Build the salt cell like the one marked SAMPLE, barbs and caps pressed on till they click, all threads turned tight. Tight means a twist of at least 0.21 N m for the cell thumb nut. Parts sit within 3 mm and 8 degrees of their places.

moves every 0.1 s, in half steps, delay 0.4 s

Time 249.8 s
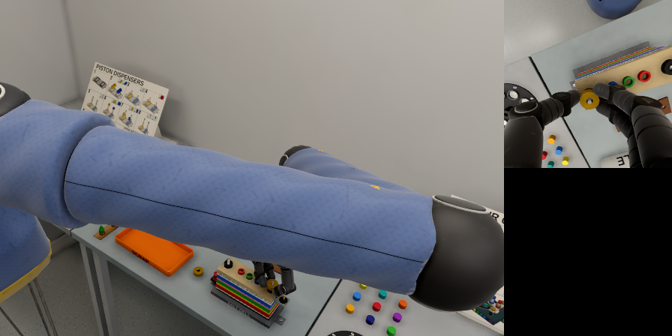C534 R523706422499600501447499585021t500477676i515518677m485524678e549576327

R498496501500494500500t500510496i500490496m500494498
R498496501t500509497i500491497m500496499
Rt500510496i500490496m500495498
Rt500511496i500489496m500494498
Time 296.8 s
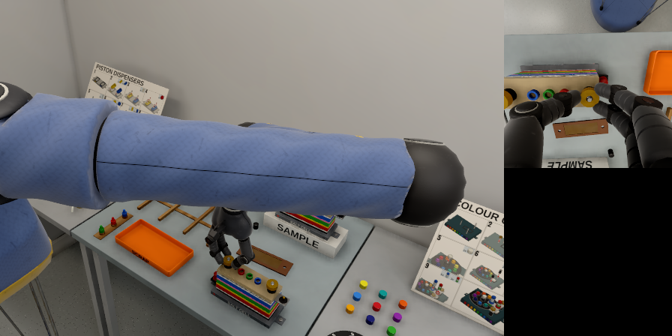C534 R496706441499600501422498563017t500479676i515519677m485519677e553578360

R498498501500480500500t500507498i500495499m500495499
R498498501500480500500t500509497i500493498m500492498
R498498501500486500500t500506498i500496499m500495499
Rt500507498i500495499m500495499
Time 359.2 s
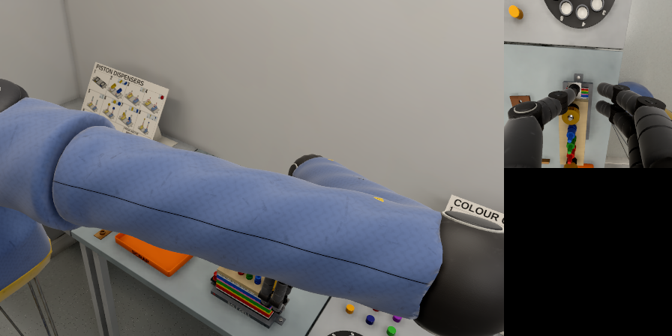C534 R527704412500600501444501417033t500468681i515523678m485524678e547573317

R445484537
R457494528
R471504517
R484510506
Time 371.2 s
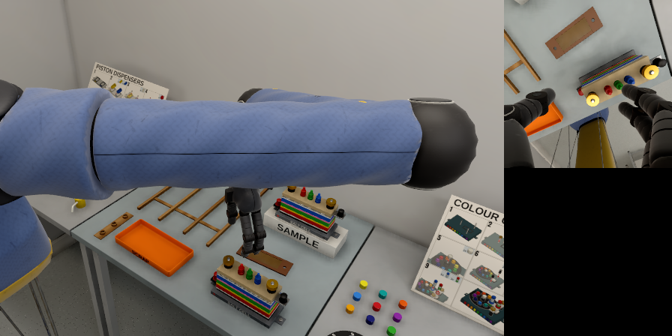C534 R503689449500600500544500410100t500438677i515561678m485560678e553564363

R539488517501468498500
R539492517501470498500
R539494519500472500500
R539500519500480500500e498494506
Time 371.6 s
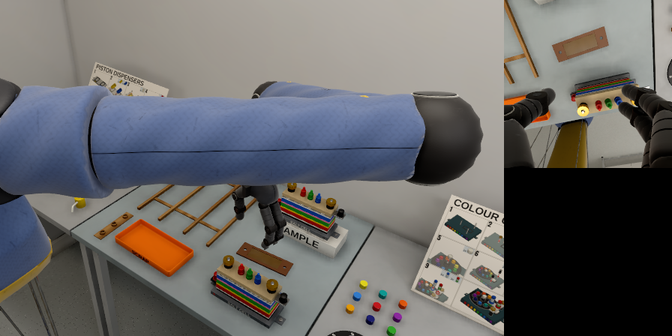C534 R512686452499600500565500424100t500438677i515561678m485560678e553561362

R537506518501486498500
R529514514
R523520508
R510514503
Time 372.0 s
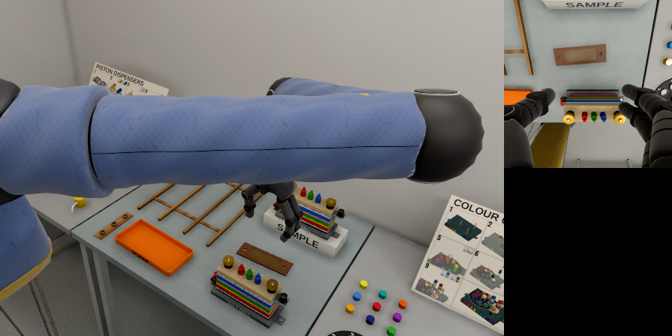C534 R521685456499600500580500440100t500438677i515561678m485560678e553560362

hold
hold
hold
hold
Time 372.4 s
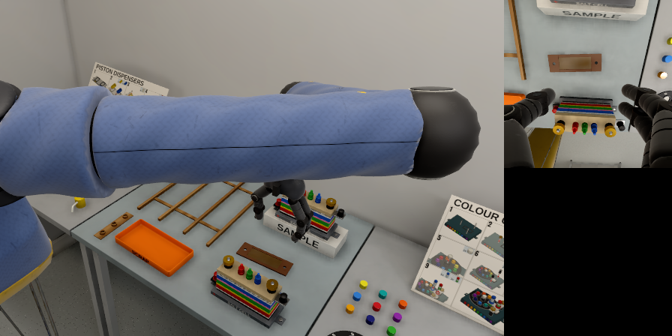C534 R528689459500600500583500444100t500438677i515561678m485560678e553560364

hold
hold
hold
hold
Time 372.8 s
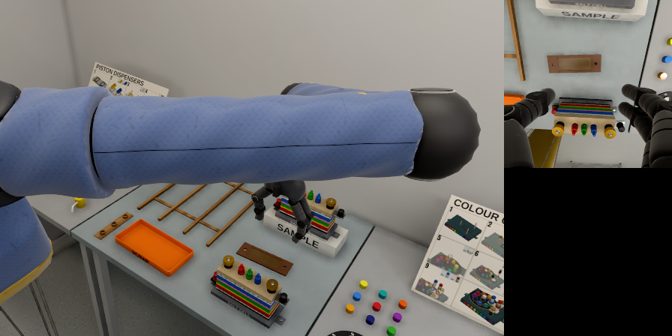C534 R528689459500600500583500444100t500438677i515561678m485560678e553561364

hold
hold
hold
hold
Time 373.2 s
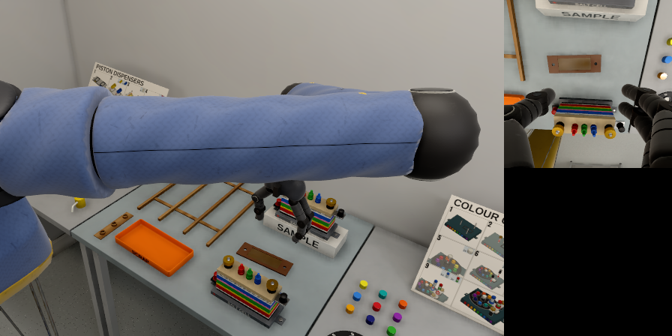C534 R528689459500600500583500444100t500438677i515561678m485560678e553561364

hold
hold
hold
hold
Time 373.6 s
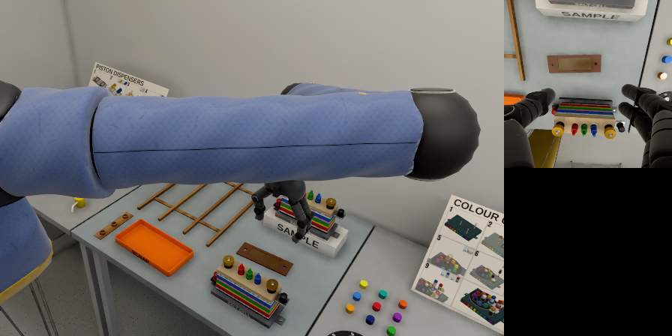C534 R528689459500600500583500444100t500438677i515561678m485560678e553561364

done
